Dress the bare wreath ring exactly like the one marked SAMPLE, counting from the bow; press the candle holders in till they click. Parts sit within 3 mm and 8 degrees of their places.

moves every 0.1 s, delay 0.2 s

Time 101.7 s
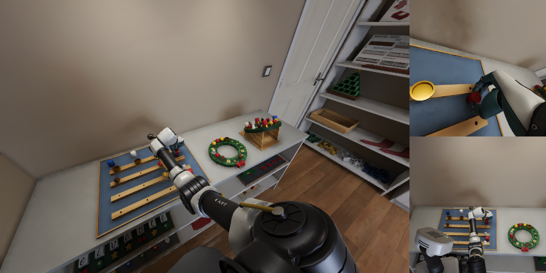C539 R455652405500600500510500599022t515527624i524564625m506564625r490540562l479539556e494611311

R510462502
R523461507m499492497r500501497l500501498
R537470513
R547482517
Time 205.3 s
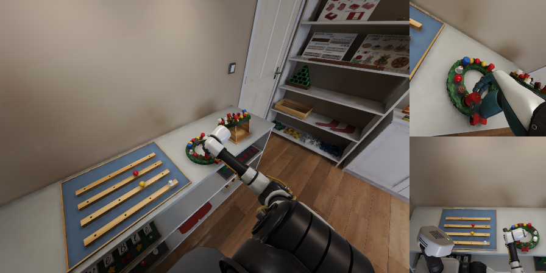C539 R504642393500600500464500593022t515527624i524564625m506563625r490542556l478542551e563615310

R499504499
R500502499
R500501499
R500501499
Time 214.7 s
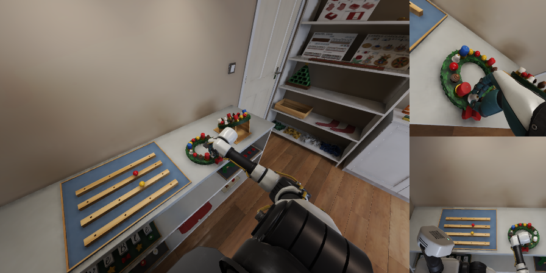C539 R513648396503600500456501590012t516531624i524558625m506558625r490542556l478542551e571610311

R499504499
R499504499
hold
hold
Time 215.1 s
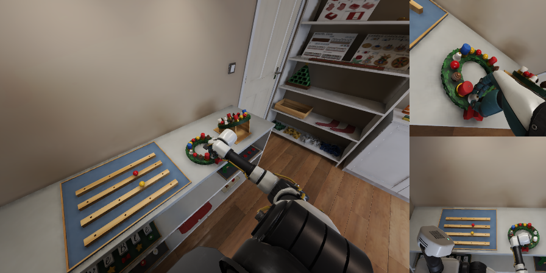C539 R513650396503600500456501590012t515531624i524558625m506558625r490542556l478542551e570611310

Rt502513496i498491497m500495498
Rt502512497
hold
Rt501508498i499495498m500497499
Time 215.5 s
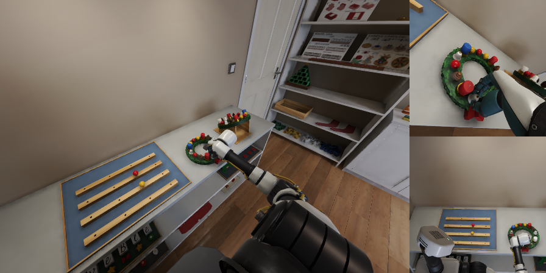C539 R513651396503600500456501590012t515531624i524558625m506558625r490542556l478542551e570612310

Rt500502500i500499500m500499500
R500498499t500498500i500502500m500502500
Rt500496500i500504500m500504500
R500495499t500493500i501511500m500511500r500499501l500499501
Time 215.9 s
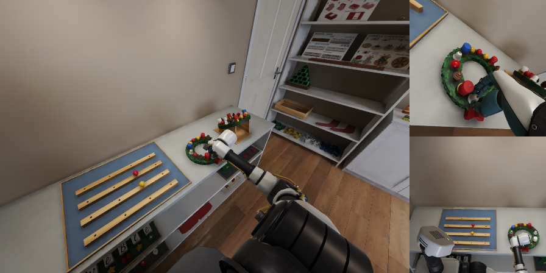C539 R513651396503600500456501590012t515531624i524558626m506558625r490542556l478542551e570612310

R499489499500500502500t500481500i500522500m500522500r500497503l500499504
R498480499500500503500t500480500i499524500m500524500r500498506l500499503
R494471496500498503500t500486500m500516500l501499505
R486468491500494501500r500500503l501499504
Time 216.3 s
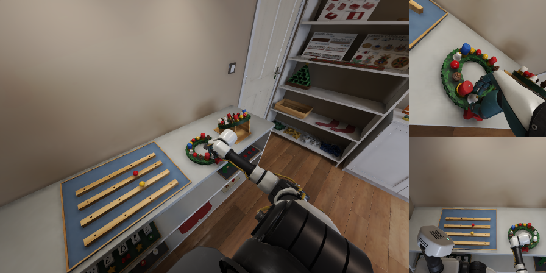C539 R513650396502600500456501590034t515522625i525570626m506570626r490541557l478541552e571610310

R470475483500488500500r500500502l501499504
R456485476500483500500r500500502
R449493472500481500500r500500502
R448496471500480500500r500500502l500500501
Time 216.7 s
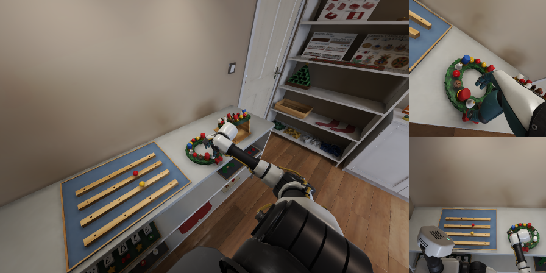C539 R507639393500600500449500586064t515508624i524587626m506586626r490540563l479539558e572606313

R448498471500480500500
R448499471500480500500r500500501
R448499471500480500500
R449498471500480500500
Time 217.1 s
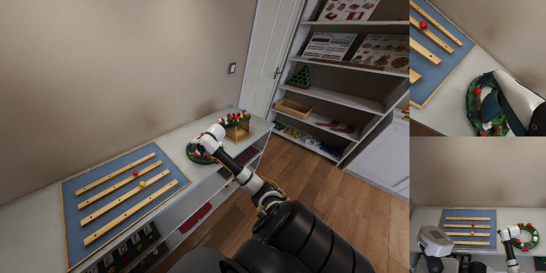C539 R488638382500600500428500569064t515507624i524587626m506586626r490540565l479539559e555620310

R448498471500480500500
R449498471500480500500
R448498470500480500500
R449498471500480500500
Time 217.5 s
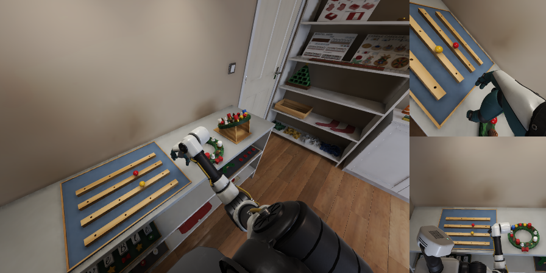C539 R468638371500600500412500547064t515507624i524587626m506586626r490540566l479539560e531627305

R448498471500480500500
R449498471500480500500
R450499471500481500500
R455501473500482500500
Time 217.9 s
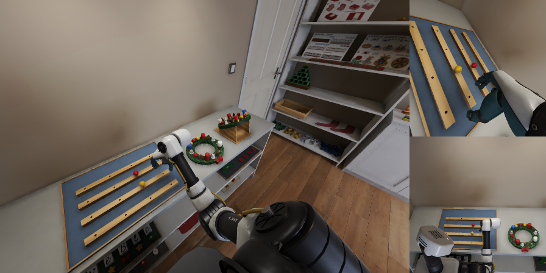C539 R447638359500600500402500521064t515507624i524587626m506586626r490540566l479539560e508627298

R461504477500485501500
R471507483500488501500
R483510490500493500500
R492509495
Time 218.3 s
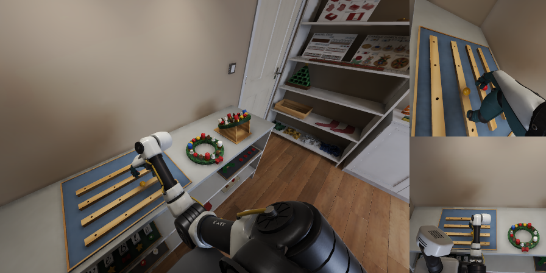C539 R429639349500600500400500496064t515507624i524587626m506586626r490540566l479539560e492623292

R498506498
hold
hold
hold
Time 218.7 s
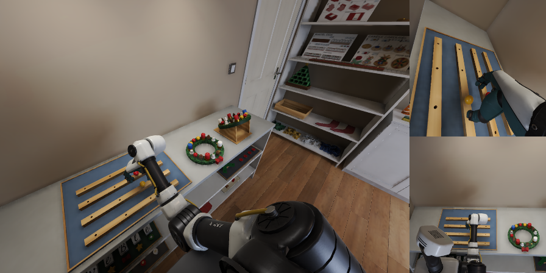C539 R425643346501600500401501490064t515508624i524587626m506586626r490540566l479539560e489622291

R500507498t500509500i500491500m500490500
R500515497t500512500i500489500m500488500
R501518497t500511500i500489500m500488500
R501514498t500510500i500488500m500487500
